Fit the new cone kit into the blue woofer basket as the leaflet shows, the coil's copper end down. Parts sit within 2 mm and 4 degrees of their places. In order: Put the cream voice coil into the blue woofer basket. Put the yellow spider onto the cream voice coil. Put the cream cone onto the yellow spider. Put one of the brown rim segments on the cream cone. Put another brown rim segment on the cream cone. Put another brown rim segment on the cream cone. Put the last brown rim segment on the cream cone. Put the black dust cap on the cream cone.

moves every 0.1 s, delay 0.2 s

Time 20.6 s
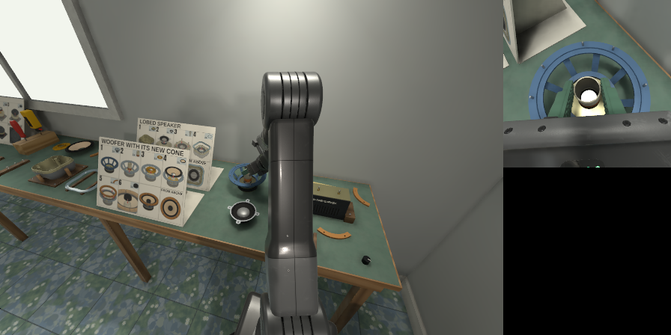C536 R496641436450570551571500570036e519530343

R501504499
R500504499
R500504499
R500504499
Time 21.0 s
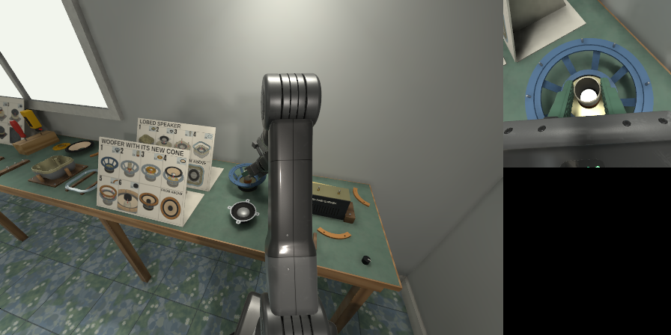C536 R496643436450570551571500570036e519531344

R501504499
R501504499
R500504499
R500504499
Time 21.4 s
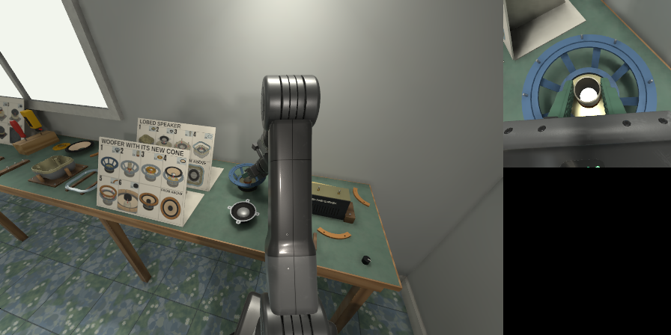C536 R496645436450570551571500570036e519532345

R500503499
R500501499501500500500
hold
hold
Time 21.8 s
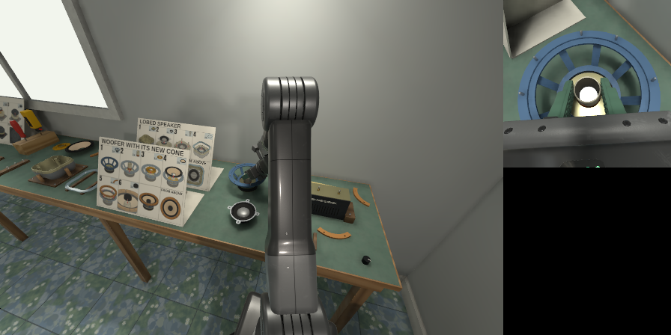C536 R496647436450570551571499570036e519532346

R501499499500500500510
R501499499500500500508
hold
R500499499
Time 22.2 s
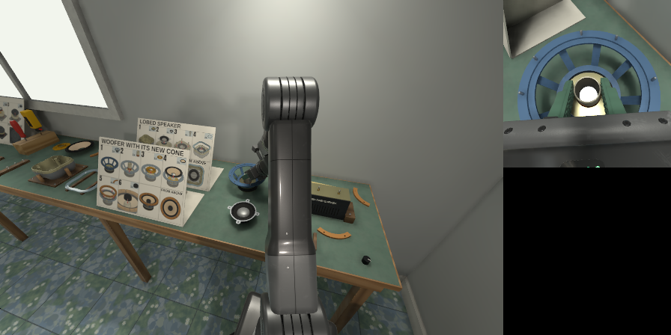C536 R496647436450570551571499570046e519532346

R500496499
R500483499
R498467497
R489457491498498498500
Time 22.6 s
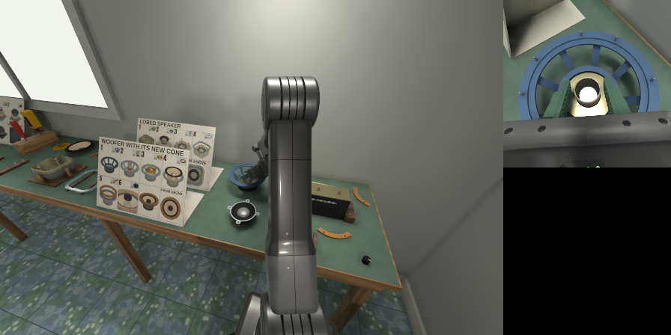C536 R496644435450570551571499570044e519531344

R479455485496497496500
R472456481495497495500
R471457479495497495522
R471457479496496496500
